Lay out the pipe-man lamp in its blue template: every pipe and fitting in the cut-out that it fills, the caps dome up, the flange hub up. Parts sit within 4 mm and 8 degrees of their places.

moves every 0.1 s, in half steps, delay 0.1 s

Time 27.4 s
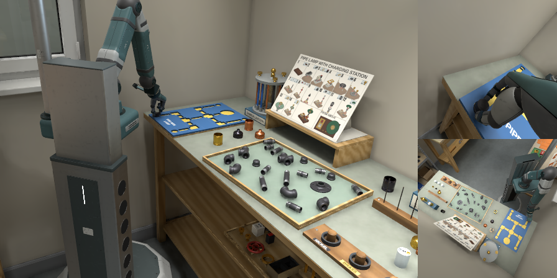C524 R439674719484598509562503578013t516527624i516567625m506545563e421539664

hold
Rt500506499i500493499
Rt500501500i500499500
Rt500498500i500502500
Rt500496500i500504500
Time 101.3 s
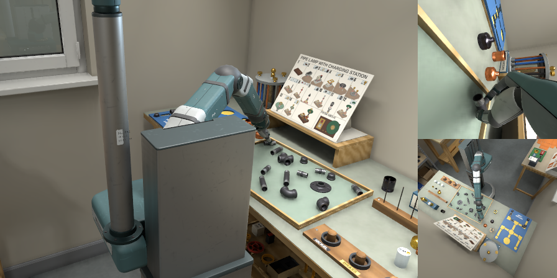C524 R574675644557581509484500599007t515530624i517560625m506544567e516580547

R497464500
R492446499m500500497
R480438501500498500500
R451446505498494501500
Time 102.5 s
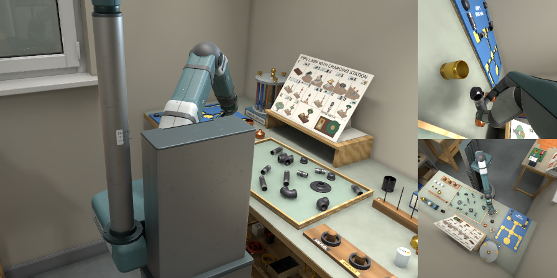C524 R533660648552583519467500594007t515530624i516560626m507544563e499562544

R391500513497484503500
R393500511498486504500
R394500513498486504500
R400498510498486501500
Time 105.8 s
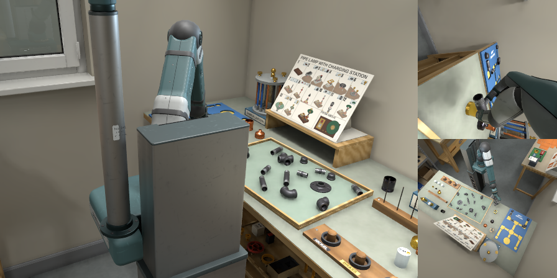C524 R502660631555577534448500586007t515530624i516560626m507544563e484546538

B550500500
B556500500
B561500500
B566500499
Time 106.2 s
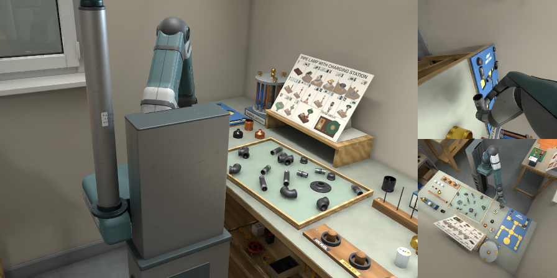C524 R492660650555577534448500586007t515530624i516560626m507544563e474546555

B569500499
B571500500
B571500500
B572500500
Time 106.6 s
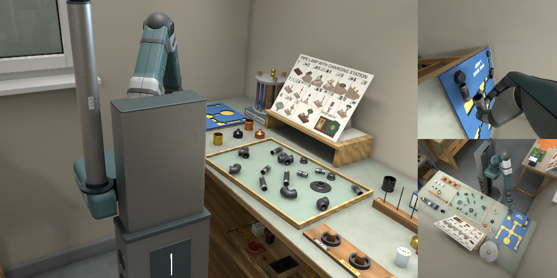C524 R478660675555577533448500586007t515530624i516560626m507544563e460546581

B571500499
B568500500
B564500500
B559500500
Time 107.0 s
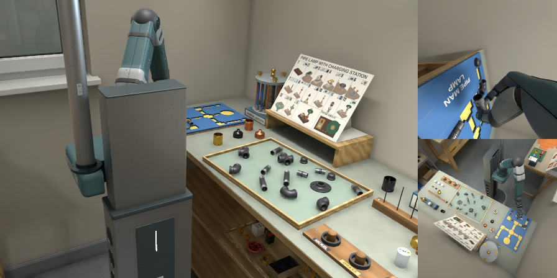C524 R463660701555577533448500586007t515530624i516560626m507544563e446546607

B553500499
B546500500
B539500500
B532500500
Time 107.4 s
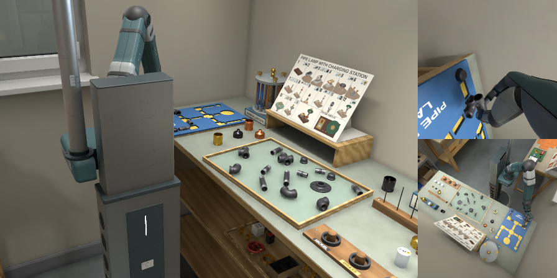C524 R453660720555577533448500586007t515530624i516560626m507544563e434546627

B523500500
B514500500
hold
hold
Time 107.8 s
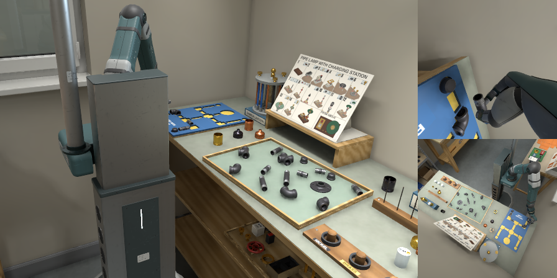C524 R449660728555577533448500586007t515530624i516560626m507544563e429546636

R500502497 B500500500
R500522494497500500500
R501544492
R502552493
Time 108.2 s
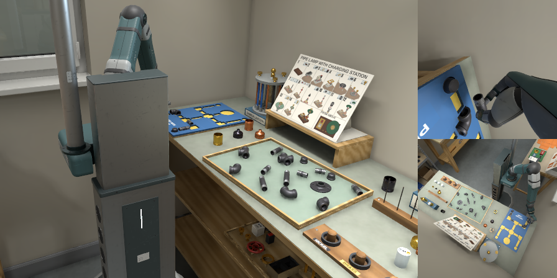C524 R449663727555577533448501586007t515530624i516560626m507544563e429547637

R502548496
R500538500
R500526500
R499514498
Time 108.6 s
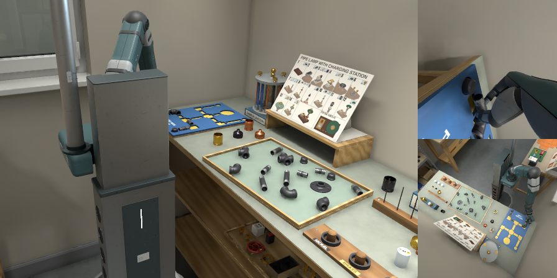C524 R449673727555577532449501586007t515530624i516560626m507544563e431552643

hold
R496500498
R495500497
R495500497497498500500
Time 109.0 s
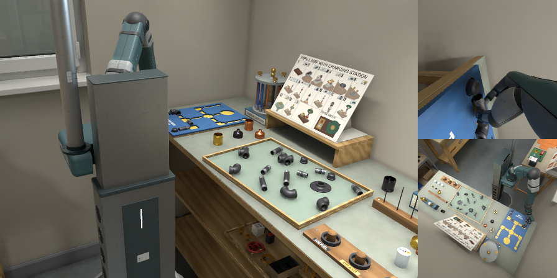C524 R449674726555577532448501586007t515530624i516560626m507544563e431554644

hold
R498502501496500501500
R498504501494502502500
R500502500
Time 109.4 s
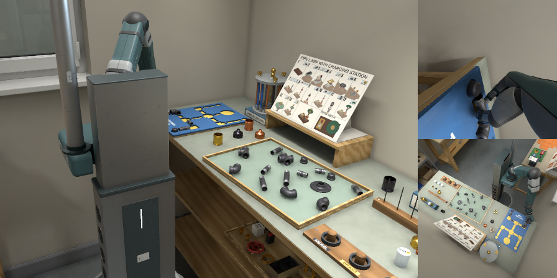C524 R448674726554578531448503585007t515530624i516560626m507544563e430553644

R500500500497500500500
hold
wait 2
Rt501510498i501490497m500501500
Rt500503499i500497499m500501500
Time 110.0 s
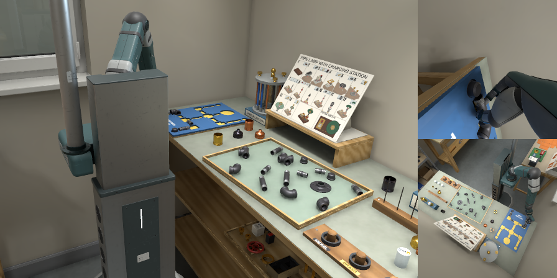C524 R448675726554579529448504585007t515530624i516560626m507544563e430553644

R500498500t500499500i500501500m500499500
Rt500497500i500503500m500499500
Rt500495500i500505500
Rt500483499i500519499m500501504
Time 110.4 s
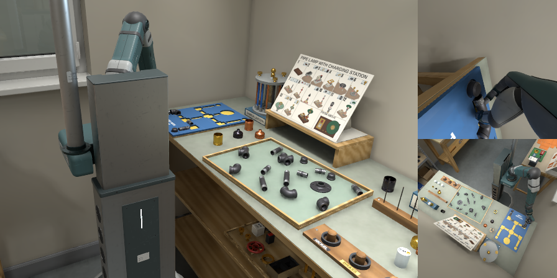C524 R448674726554579529448504585010t515528624i515562626m507544563e430553644

Rt500474500i499528500m500499504
Ri500524500m500499509
hold
Rt500496500m499500506
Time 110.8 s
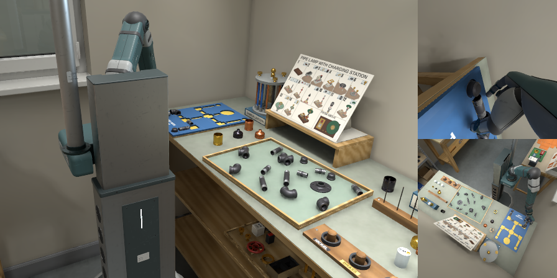C524 R448674726554579529448504585045t515506625i515588626m507543568e430553644

hold
hold
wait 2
R500494500
R500474500m500500501
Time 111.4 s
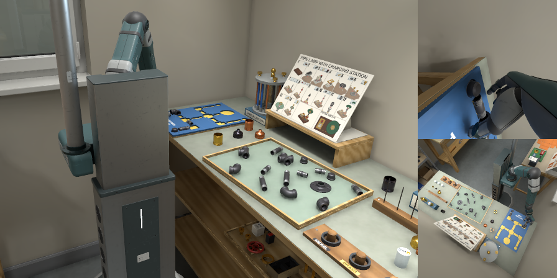C524 R448674726554579529448504585051t515502625i515592626m506543574e430553644

R503450497
R518436487501506502500
R539436471500510503500
R564458452498516504500
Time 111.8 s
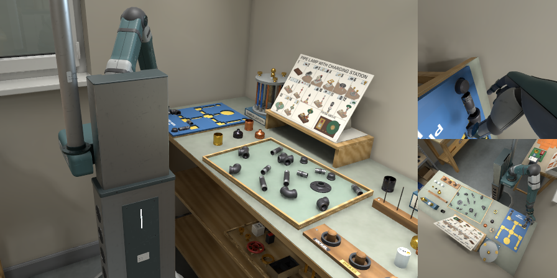C524 R449665725554579529449504586051t515502625i515592626m506543574e430548638

R582484439498522504500
R591498434498526504500
R592500432498526504500
R594500431500526503500
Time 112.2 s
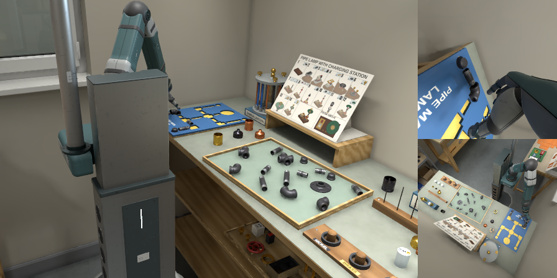C524 R465660713555581520463503593051t515502625i515592626m506543574e435542630

R595500430500528503500
R595500430500528503500
R595500430500528503500
R595498430501530504500
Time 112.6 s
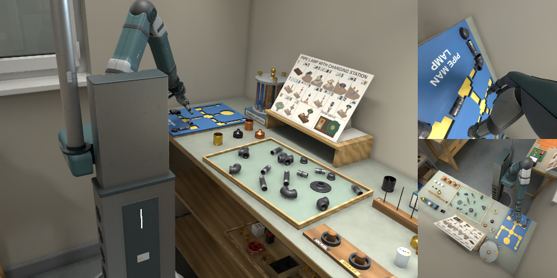C524 R484660698556582509481502598051t515502625i515592626m506543574e441540624

R595498430500530506500
R595500430500528503500
R595500430500528503500
R597500428500530503500
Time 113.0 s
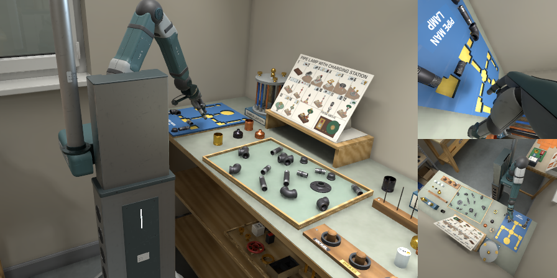C524 R503660684554584498502501600051t515502625i515592626m506543574e448539619

R597498428501530504500
R594498428501528504500
R594500428500528503500
R595500427501526502500
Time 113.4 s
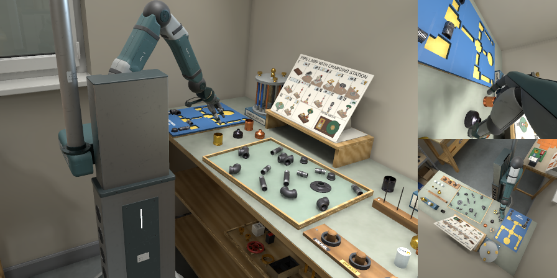C524 R522660669549586487524501597051t515502625i515592626m506543574e456540614

R595500427501526502500
R594498428503526503500
R593498427503526503500
R593498427503526503500
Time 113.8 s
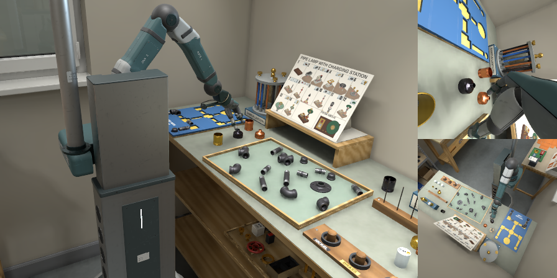C524 R541660655544587479542501591051t515502625i515592626m506543574e464543609

R591500428503524503500
R590500429501522502500
R587500432501520502500
R578498437501518502500
